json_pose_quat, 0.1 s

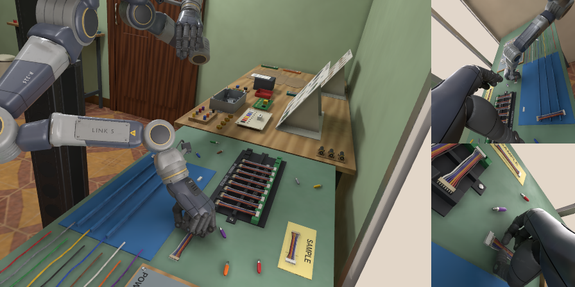R 432 -368 -2, -5 -20 -98, 97 -25 0, 3, tips 18 34 106, 18 58 108, 7 45 62, -10 43 56, -22 42 51. L 289 25 318, 5 -25 -97, -18 95 -26, 96, tips 15 12 123, 21 -106 124, 4 -106 125, -13 -107 122, -28 -104 102. Base. Camera 494 -889 490, -7 90 -44, 98 13 12
{"right": {"position": [0.432, -0.368, -0.002], "rotation": [0.065, 0.785, 0.611, -0.080], "gripper": 0.003, "thumb": [0.018, 0.034, 0.106], "index": [0.018, 0.058, 0.108], "middle": [0.007, 0.045, 0.062], "ring": [-0.010, 0.043, 0.056], "little": [-0.022, 0.042, 0.051]}, "left": {"position": [0.289, 0.025, 0.318], "rotation": [0.011, -0.092, 0.987, -0.128], "gripper": 0.096, "thumb": [0.015, 0.012, 0.123], "index": [0.021, -0.106, 0.124], "middle": [0.004, -0.106, 0.125], "ring": [-0.013, -0.107, 0.122], "little": [-0.028, -0.104, 0.102]}, "base": [0.000, 0.000, 0.000]}

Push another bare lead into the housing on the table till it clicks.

{"right": {"position": [0.431, -0.367, -0.001], "gripper": 0.000, "thumb": [0.018, 0.040, 0.103], "index": [0.019, 0.052, 0.105], "middle": [0.007, 0.046, 0.062], "little": [-0.021, 0.041, 0.052]}}
